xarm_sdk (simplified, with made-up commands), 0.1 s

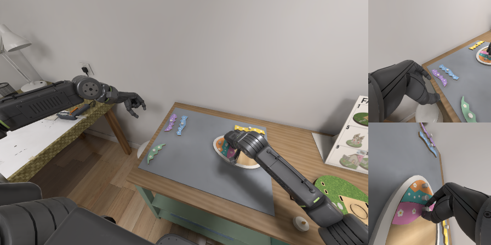R 563 -51 33, 32 -25 -91, 65 76 2, 4, tips 12 25 105, 14 46 105, 5 36 60, -8 34 53, -18 33 49. L 481 351 188, 1 -41 -91, -100 7 -5, 25, tips 12 -14 104, 13 -65 106, 5 -37 62, -8 -34 55, -18 -33 50. Base. Camera 129 29 563, 67 24 -71, 34 -94 0
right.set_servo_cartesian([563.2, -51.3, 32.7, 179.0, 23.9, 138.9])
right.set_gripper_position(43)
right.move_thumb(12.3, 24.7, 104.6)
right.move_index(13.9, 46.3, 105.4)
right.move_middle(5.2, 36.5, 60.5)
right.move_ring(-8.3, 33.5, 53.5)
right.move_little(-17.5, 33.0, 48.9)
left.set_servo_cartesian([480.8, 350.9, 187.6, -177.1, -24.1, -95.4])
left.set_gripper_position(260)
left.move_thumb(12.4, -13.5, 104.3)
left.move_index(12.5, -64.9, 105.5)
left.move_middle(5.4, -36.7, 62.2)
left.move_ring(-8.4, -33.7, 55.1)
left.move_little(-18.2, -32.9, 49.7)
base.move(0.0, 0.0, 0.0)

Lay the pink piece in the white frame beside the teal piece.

right.set_servo_cartesian([563.4, -50.3, 32.9, 178.8, 23.4, 138.8])
right.set_gripper_position(65)
right.move_thumb(12.2, 22.8, 104.8)
right.move_index(13.8, 47.9, 105.6)
right.move_middle(5.2, 36.5, 60.4)
right.move_ring(-8.4, 33.6, 53.1)
right.move_little(-17.6, 33.0, 49.8)
left.set_servo_cartesian([481.2, 351.0, 187.4, -177.2, -24.1, -95.4])
left.set_gripper_position(259)
left.move_thumb(12.6, -13.6, 104.3)
left.move_index(12.4, -64.7, 105.5)
left.move_middle(5.4, -36.7, 61.5)
left.move_ring(-8.4, -33.8, 54.5)
left.move_little(-17.9, -33.0, 49.1)
base.move(-0.2, -0.2, 0.0)
